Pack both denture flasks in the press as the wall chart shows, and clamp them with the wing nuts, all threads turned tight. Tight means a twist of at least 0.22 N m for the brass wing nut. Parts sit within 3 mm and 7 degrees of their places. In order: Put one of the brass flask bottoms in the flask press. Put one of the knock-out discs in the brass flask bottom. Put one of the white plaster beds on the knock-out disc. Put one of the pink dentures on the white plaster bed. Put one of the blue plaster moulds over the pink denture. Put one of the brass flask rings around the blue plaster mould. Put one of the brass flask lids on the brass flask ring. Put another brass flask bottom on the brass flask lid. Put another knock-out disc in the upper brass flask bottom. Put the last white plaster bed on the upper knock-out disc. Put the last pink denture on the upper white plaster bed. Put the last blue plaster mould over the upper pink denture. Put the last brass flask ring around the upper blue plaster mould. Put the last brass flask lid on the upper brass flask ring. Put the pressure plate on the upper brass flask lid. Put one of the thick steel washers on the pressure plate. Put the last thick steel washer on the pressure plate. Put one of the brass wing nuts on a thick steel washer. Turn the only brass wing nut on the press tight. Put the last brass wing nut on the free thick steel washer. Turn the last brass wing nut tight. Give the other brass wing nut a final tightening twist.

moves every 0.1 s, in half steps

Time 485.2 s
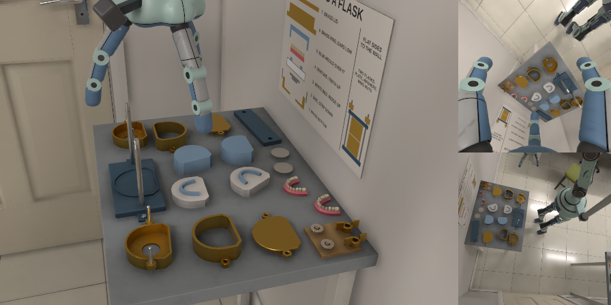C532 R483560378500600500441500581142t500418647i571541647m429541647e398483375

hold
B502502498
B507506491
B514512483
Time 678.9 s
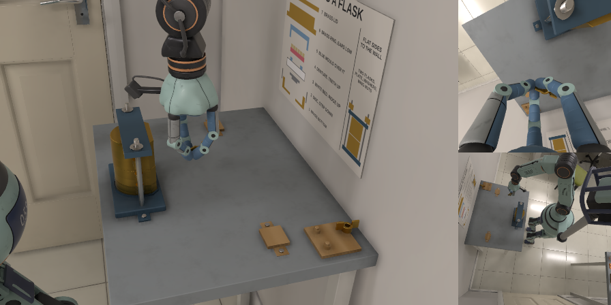C532 R484608427502600503555497583000t500493645i509504646m493503646e424485426

R397458521501472502500
R399462522503474500500
R413472519503478500500
R428482516501480502500
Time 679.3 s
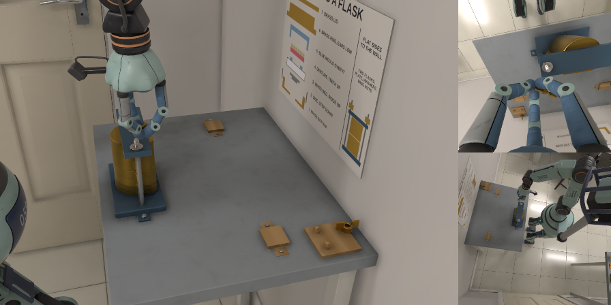C532 R464601431502600504539495592000t500493645i509504646m493503646e402478426

R455496511500486503500
R481508505
R497510503
hold
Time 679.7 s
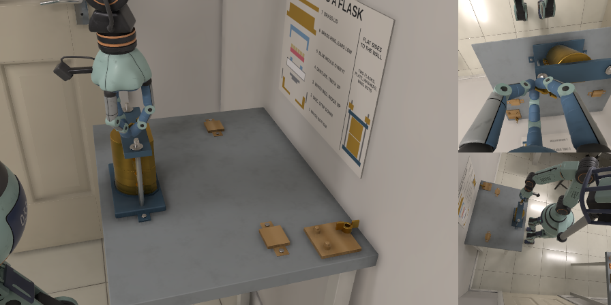C532 R460602432501600504535496594000t500493645i509504646m493503646e397477426

hold
Rt500504498i489497494
hold
hold
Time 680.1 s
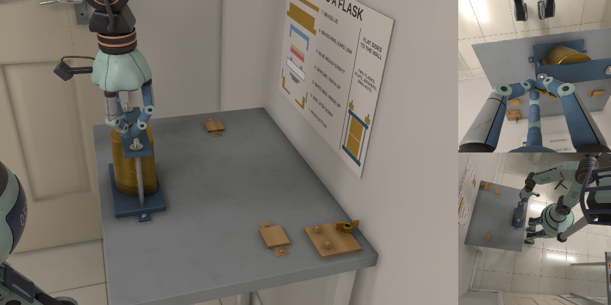C532 R460602432501600504535496594000t500493645i509505646m493503646e398477426

R499502498502500499500
R499506498503500497500
R499510498503500497500
R497512497503500497500
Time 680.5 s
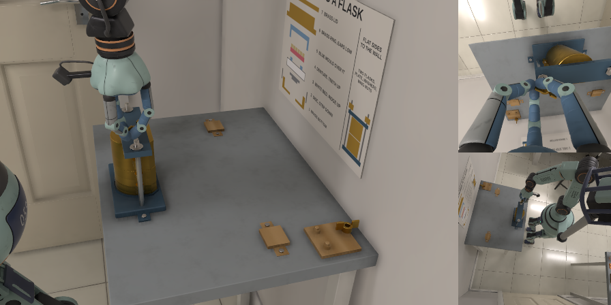C532 R459604432502600506535493593000t500493645i509505646m493503646e398477426

R497510497
R500508500
R500508500
R500506500
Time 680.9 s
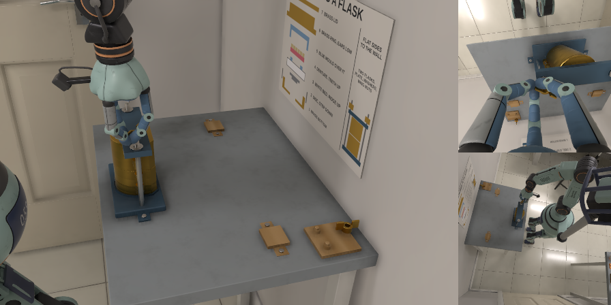C532 R459605431503600507535493593000t500493645i509505646m493503646e399478426

R500504500
hold
R500502500
R498502501t500503499i490497495m511498495
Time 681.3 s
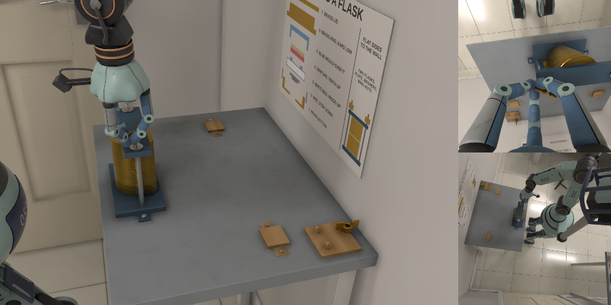C532 R459606432503600507535493593000t500493645i509505646m493503646e400478426

R498504501
hold
R503502500m511497494
R503504500
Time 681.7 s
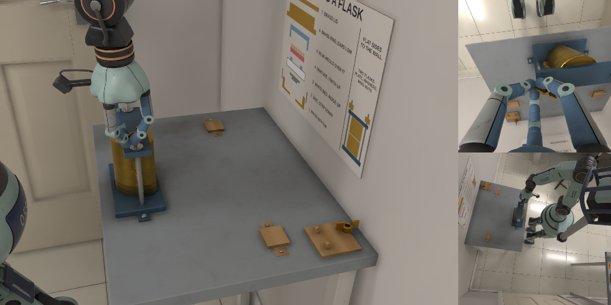C532 R459607432503600507535493593000t500493646i509505646m494504646e401478426

R500506500
R500504500
R500502500
hold
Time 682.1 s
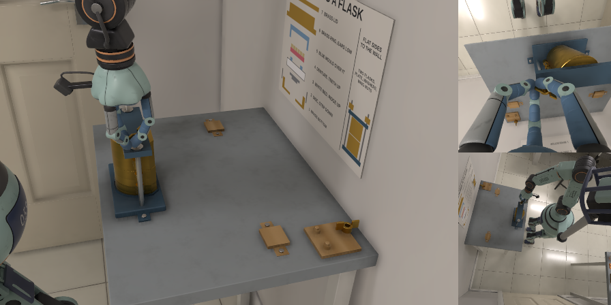C532 R459607432503600507535493593000t500493646i509505646m493504646e402478426

hold
R500502500t500502499i492498496m508498496
Rt500501500i497499499m503499499
R500500500t500499500i501500500m499500500
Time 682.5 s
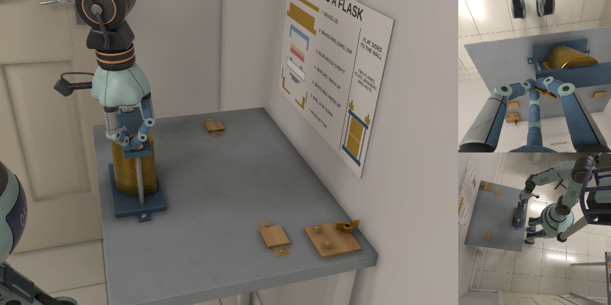C532 R459608432503600507535493593001t500493646i509505647m493504647e402478426

R500494500t500497500i503501500m497502500
R503484503496500501500t500495500i504502500m496503500
R508476509493500503500t500483500i514509499m485509499
R520478522t500479500i516510500m482510500
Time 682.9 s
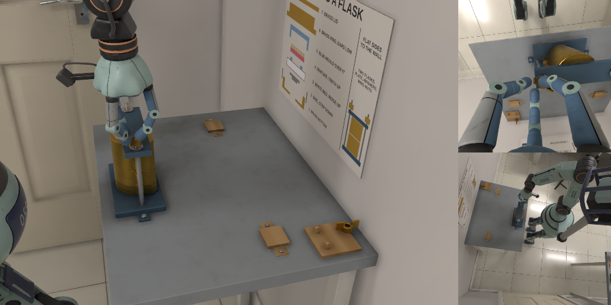C532 R461604433502600503535496594022t500481646i517510646m484509646e400478427

R529484533498500501500m486508500
R533494538496500501500t500492500
R533504535494500502500i502501500
R520514522
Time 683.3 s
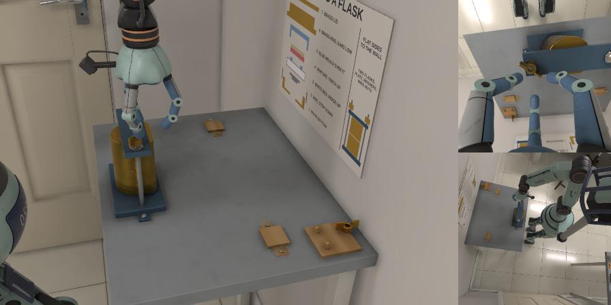C532 R467604441500600500535500594045t500469646i527515646m474515647e406479428

R506520508
R495516497500500500500
R487512490
R477506490
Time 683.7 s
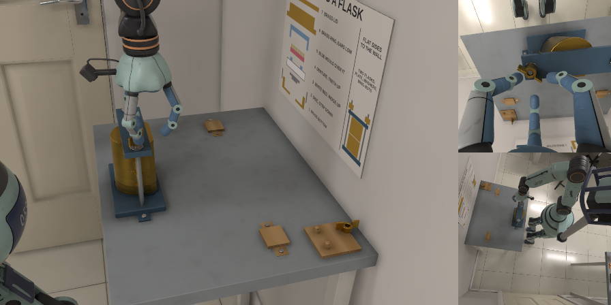C532 R466607440500600500535500594045t500469646i527515646m473515647e408480429

R465502495
R461500508
R463500527
R483500542
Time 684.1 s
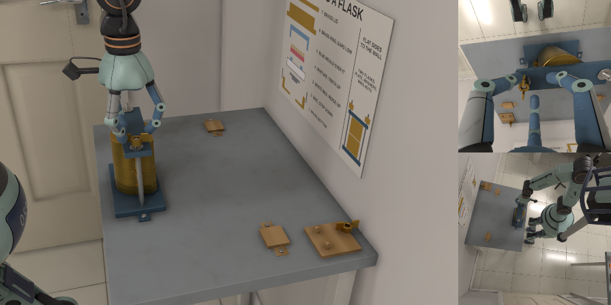C532 R458607443500600500535500594046t500469646i527515646m473515647e403478428

R505500547
R527502540
R543502525t500501500
R548502502
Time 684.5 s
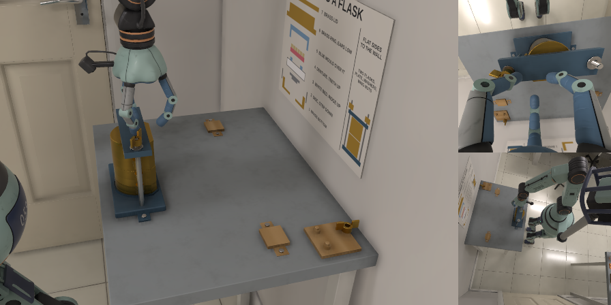C532 R465607450500600500535500594046t500468647i527515646m473515647e408480431

R545500479
R528500462t500501500
R508502453
R484502454
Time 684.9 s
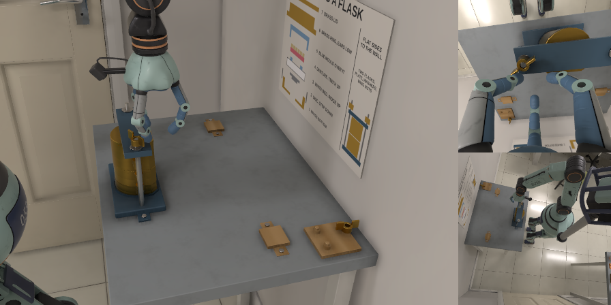C532 R469607442500600500535500594045t500471646i527515646m473515647e412481430

R466500463
R453500486t500498501
R452500510
R463502530
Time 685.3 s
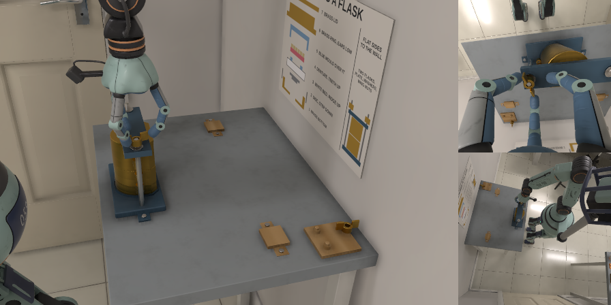C532 R460607441500600500535500594046t500469647i527515646m473515647e405479428

R478502543t500499500
R505500547
R525500544
R541500526
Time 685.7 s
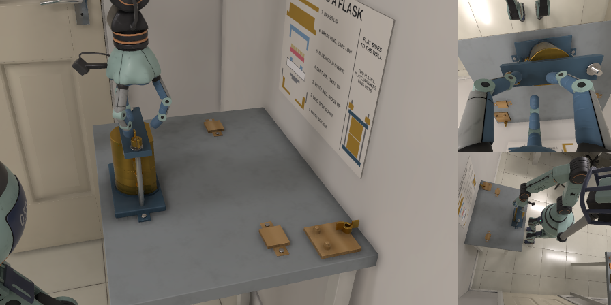C532 R462608450500600500535500594047t500467647i527515646m473515647e406479430

R549500504t500502499
R545502479
R531502462t500502499
R508500453
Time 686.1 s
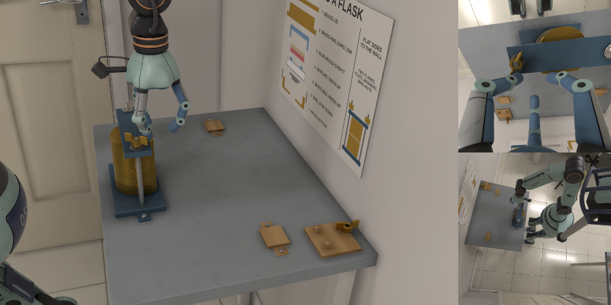C532 R470608445500600500535500594045t500470646i527515646m473515647e412481431

R488500453
R467502465
R452502482
R452500508t500498501
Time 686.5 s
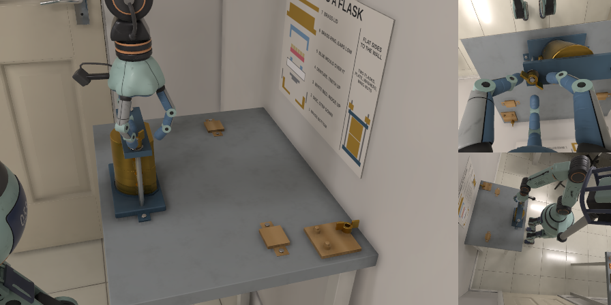C532 R462608439500600500535500594045t500470646i527515646m473515647e407479428

R458500528
R478502543
R500502548
R524502542
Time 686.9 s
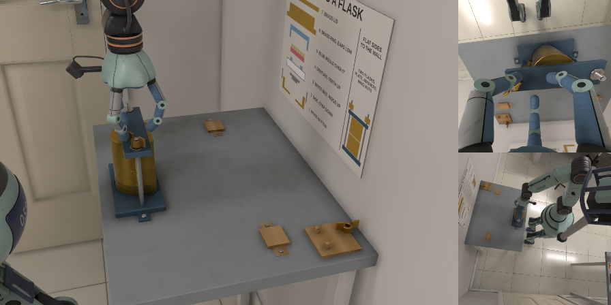C532 R459608448500600500535500594047t500467647i527515646m473515647e405479429

R541500529
R548500505
R546500484t500502499
R531500465
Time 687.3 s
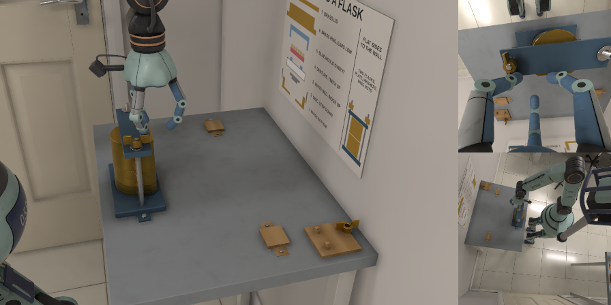C532 R469608448500600500535500594045t500470646i527515646m473515647e412481431

R512502452
R488502453
R470500463
R456500484
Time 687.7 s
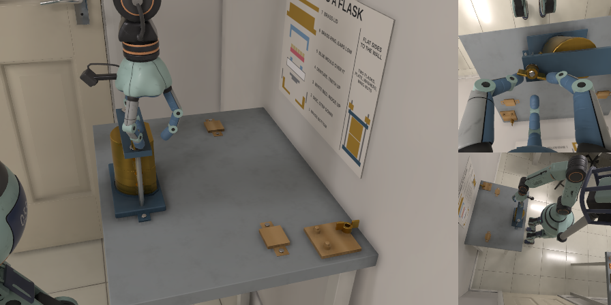C532 R465608439500600500535500594045t500470646i527515646m473515647e410480429

R451502503t500498501
R459502525
R475500543
R499500550
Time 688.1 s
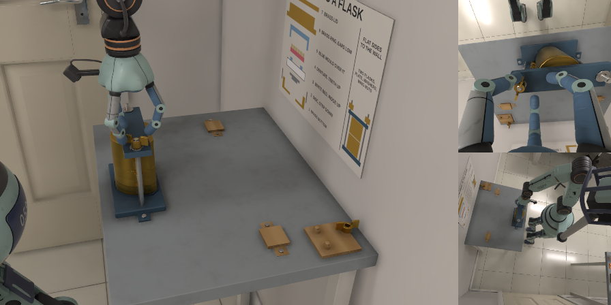C532 R458608445500600500535500594047t500468647i527515646m473515647e405479429

R521502545
R540502527
R547500508
R543500483t500502500
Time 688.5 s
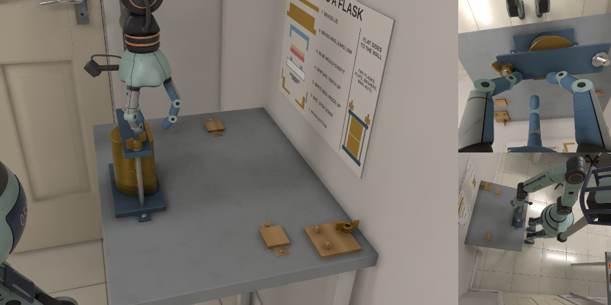C532 R466609450500600500535500594047t500468647i527515646m473515647e411481431

R529500466
R511500463t500501500
R499502467
R491502476
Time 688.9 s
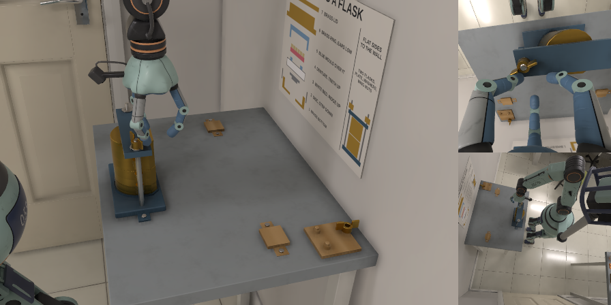C532 R469609442500600500535500594045t500471647i527515646m473515647e412481430

R487500484t500498500
R490500490
R493500495t500497500
R496500498
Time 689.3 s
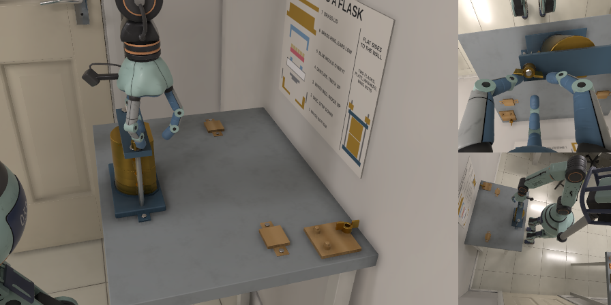C532 R467609441500600500535500594046t500470646i527515646m473515647e411480429

hold
Rt500498500
hold
Rt500505500i495497500m505497500
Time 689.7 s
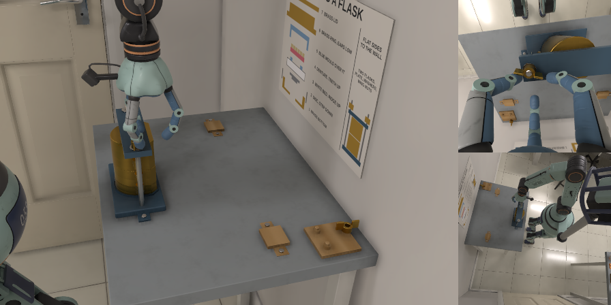C532 R467609441500600500535500594046t500468646i527515646m473515647e411480429

R501496502t500511500i490494500m510494500
R504490502t500511500i491495500
R504478502t500502499i496498498m505497498
R501470502t500506498i492495496m509495496
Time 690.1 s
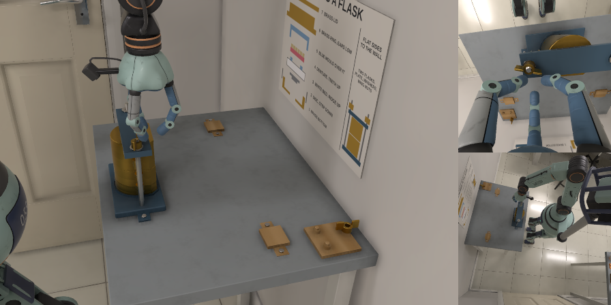C532 R467605441500600500535500594026t500478646i518510645m483510646e409480429

R500470500t500501500i498499500m502499500
R500474500t500505499i496498499m505497499
R500482500t500505499i495497498m505497498
R500492500t500498501i503502501m498501501
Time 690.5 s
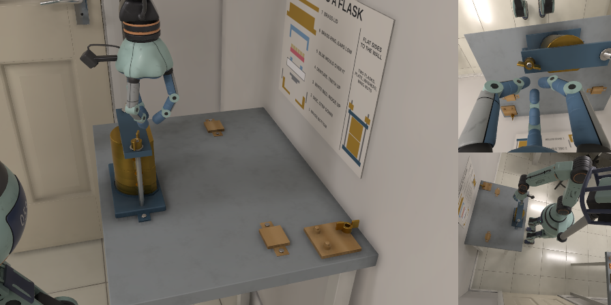C532 R467601441500600500535500594013t500484645i512507644m489506644e405479428

Rt500499500i500500501m500500501
Rt500497502i504502503m495503503
Ri502501502
Rm497502501
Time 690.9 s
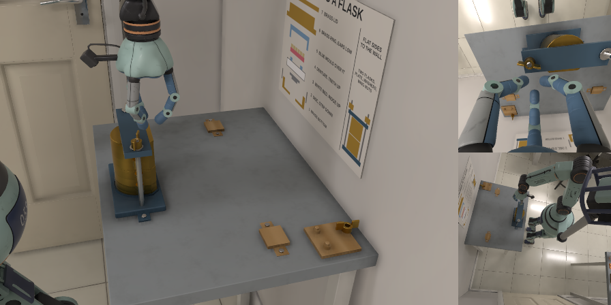C532 R467601441500600500535500594022t500480647i516509647m484509647e404479428

hold
hold
R522506495500506500500t500498500i502501500m498501500
R547514491500514500500
R574522484500524500500i502501500
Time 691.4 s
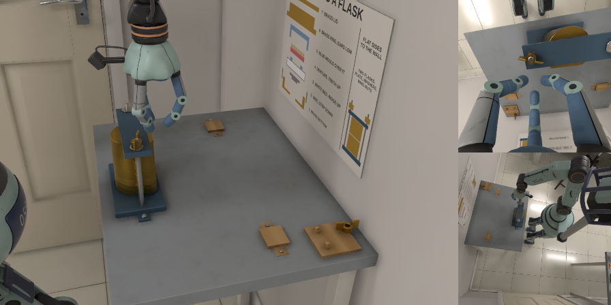C532 R472602440500600500540500592025t500479647i518510647m482510647e409480429

R593528479500530497500
R606532476500534497500
R609532476500536497500
R612534477500538497500
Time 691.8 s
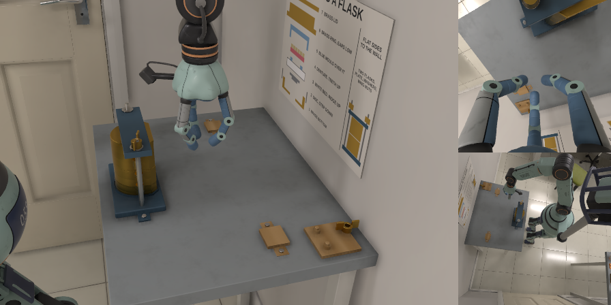C532 R494609435500600500561500579027t500478647i519511647m482511647e429488429

R614534476500538497500
R615534474500538497500
R615534474502538496500
R614534476502538496500
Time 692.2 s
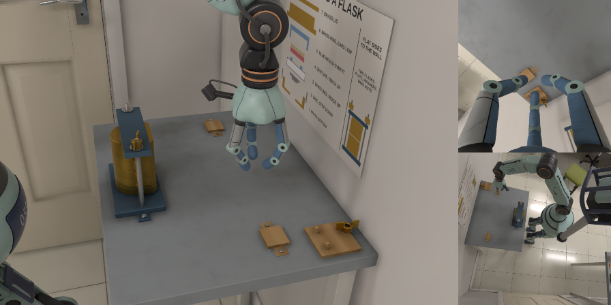C532 R519616429501600501581499558027t500478647i519511647m482511647e448502428

R612534477500536497500
R614536476500538497500
R611538475502536496500
R596538479502532496500
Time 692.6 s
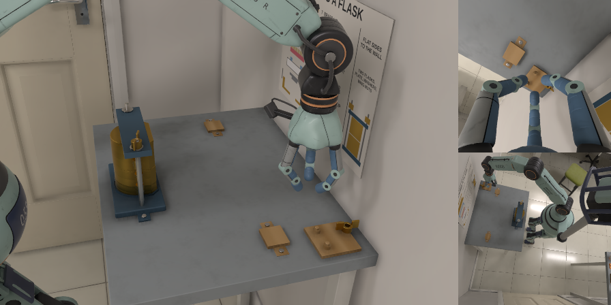C532 R543624424502600501594498534027t500478647i519511647m482511647e464522425

R574536484500524497500
R545530492500514497500
R520524497500506497500
R507512499
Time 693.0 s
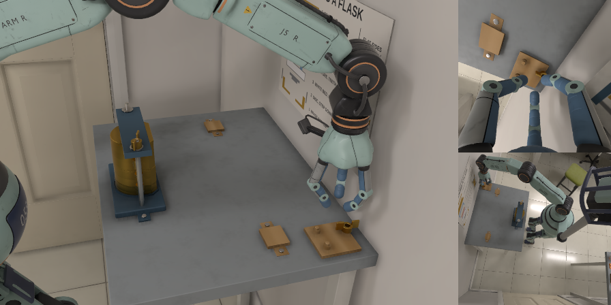C532 R554631422503600501597497522027t500478647i519511647m482511647e471536423

hold
R500500500
hold
hold
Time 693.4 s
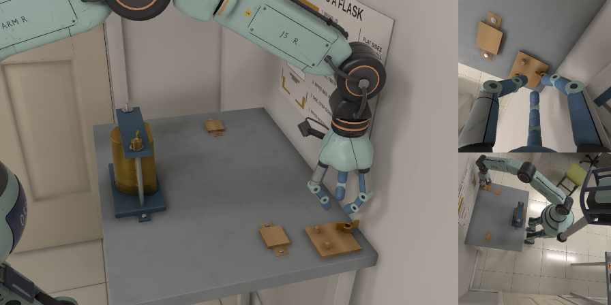C532 R554631421504600501597496522027t500478647i519511647m482511647e471536423

hold
R504522502500502500500t500506500i495497500m505497500
R510544502500504500500
R508556501t500506500i495497500m505497500
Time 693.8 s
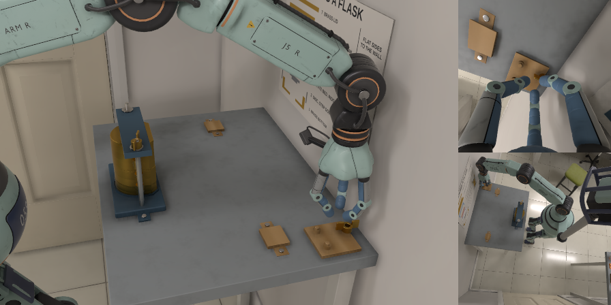C532 R555637422504600501598496521018t500483647i515508647m485508647e472540424

R503556500t500506500i495497500m505497500
R500542500t500506500i495497500m505497500
R500526500t500506500i495497500m505497500
R500510500t500506499i494497499m506497499
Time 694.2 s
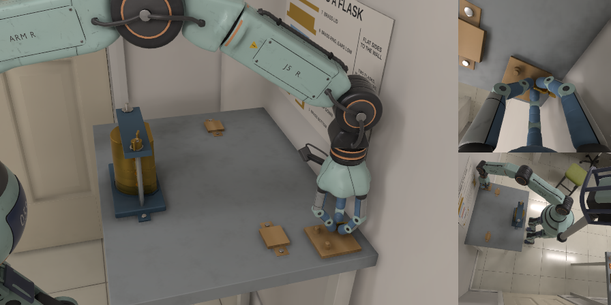C532 R555645422504600501598496521005t500491647i510505647m491505647e474546424

Rt500506499i494497499m506497499
Rt500501500i498499499m502499499
Rt500504498i494496496m506496496
Rt500507495i490494493m510494493
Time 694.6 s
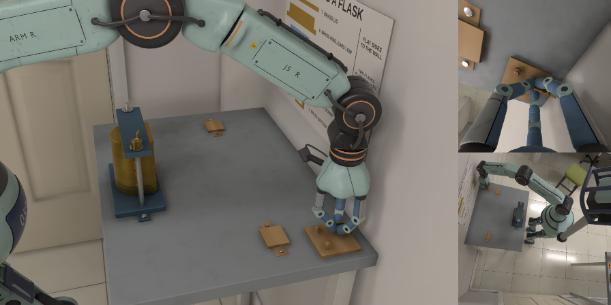C532 R555645422504600501598496521001t500492647i508504647m492504647e474546424

Rt500507496
Ri491495495
Ri491496495m509496495
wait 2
R500498500
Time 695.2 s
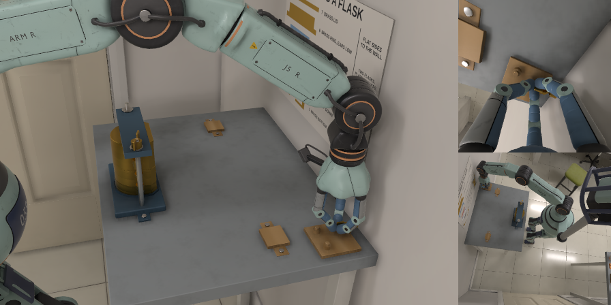C532 R555645422504600501598496521000t500493646i508504646m492504646e474546424

R500492500
R494476502500498500500
R482462507500494500500
R455454521500482500500
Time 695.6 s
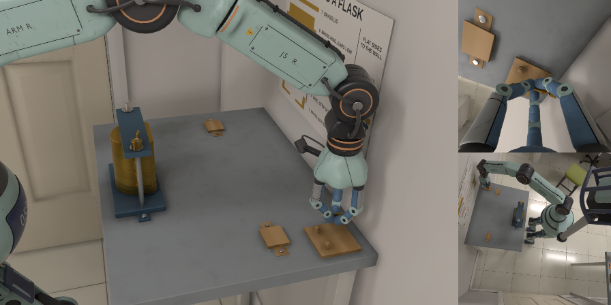C532 R552640423504600501597496524000t500493646i508504646m492504646e472541424

R429454533501472502500
R412456540501466502500
R406458542500464503500
R404460544500462503500
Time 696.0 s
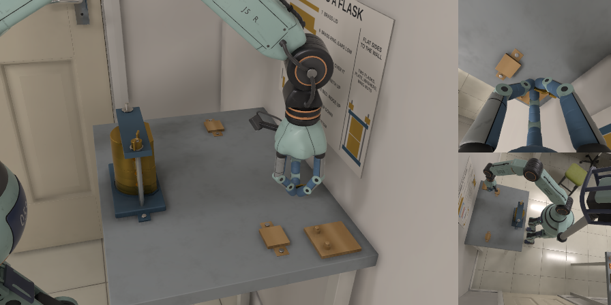C532 R533630432503600502587496549000t500493646i508504646m492504646e462519428

R404462544501462502500
R404462544501462502500
R403460545501460502500
R403460545501460502500
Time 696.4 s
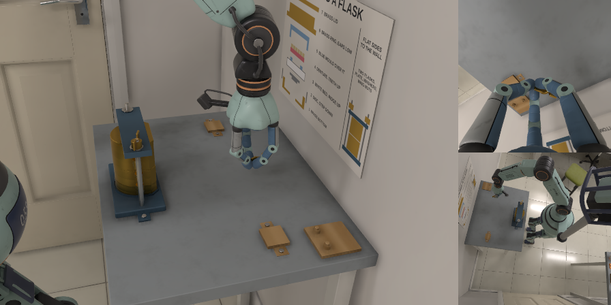C532 R512622442502600504569496572000t500493646i508504646m492504646e448502432

R403462545501462502500
R403462545501462502500
R403462545501460502500
R403462545501460502500
